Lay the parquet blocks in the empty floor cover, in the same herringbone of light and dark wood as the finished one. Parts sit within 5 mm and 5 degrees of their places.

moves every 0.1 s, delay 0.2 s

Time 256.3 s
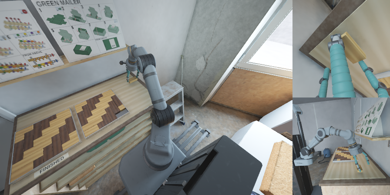C549 R459643442479594527559534427104e498567371

R492500444
R492501443
R492501443
R493500443499500500500
R493500444
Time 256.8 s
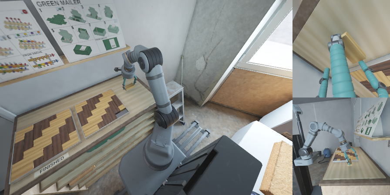C549 R456641414479594527559534427104e503551351

R493501444
R492501444498500500500
R492501443
R492501443
R492502444
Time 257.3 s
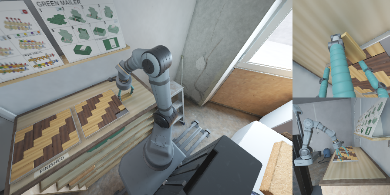C549 R453641387479594528558535427104e508543333

R492505450
R493508458499499500500
R496511471
R498512483
R498508492
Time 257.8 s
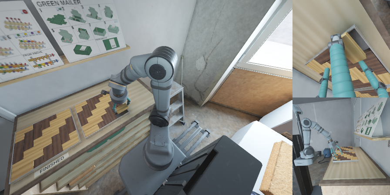C549 R450643360478594528558535427104e511540323

hold
hold
hold
hold
hold
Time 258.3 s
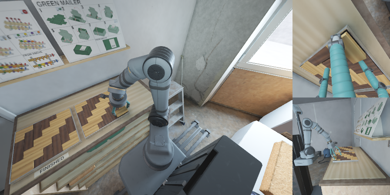C549 R449646355479594527559534427104e509540322

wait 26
R500501502497501494500
R500502503494501488500
R498505502494501489500
R498507501496500493500e483505508
R499505500e491505506
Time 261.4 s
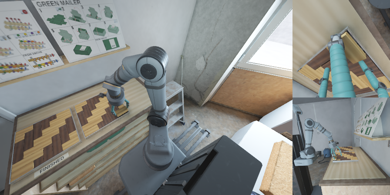C549 R449647356489597521561524425104e504541324

R498502500
R498502500501500502500
R499503500502500503500
R501503500503500506500
R502503500503500508500
